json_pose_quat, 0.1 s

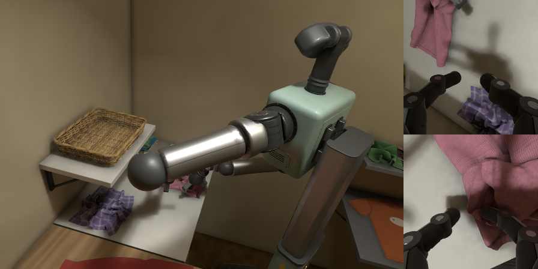R 449 116 844, 36 14 -92, 9 -99 -12, 25, tips 0 -22 145, 23 103 129, 0 20 146, -23 103 129. L 431 274 989, 33 -28 -90, -64 63 -44, 22, tips 0 21 145, 23 -103 129, 0 -19 147, -23 -103 129. Base. Camera -250 872 1833, 56 -64 -53, -69 -71 13
{"right": {"position": [0.449, 0.116, 0.844], "rotation": [0.067, -0.979, -0.035, -0.187], "gripper": 0.025, "thumb": [0.000, -0.022, 0.145], "index": [0.023, 0.103, 0.129], "middle": [0.000, 0.020, 0.146], "ring": [-0.023, 0.103, 0.129]}, "left": {"position": [0.431, 0.274, 0.989], "rotation": [0.101, -0.381, 0.897, -0.200], "gripper": 0.022, "thumb": [0.000, 0.021, 0.145], "index": [0.023, -0.103, 0.129], "middle": [0.000, -0.019, 0.147], "ring": [-0.023, -0.103, 0.129]}, "base": [0.000, 0.000, 0.000]}

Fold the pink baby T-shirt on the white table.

{"right": {"position": [0.449, 0.115, 0.848]}, "left": {"gripper": 0.023, "index": [0.023, -0.102, 0.130]}}
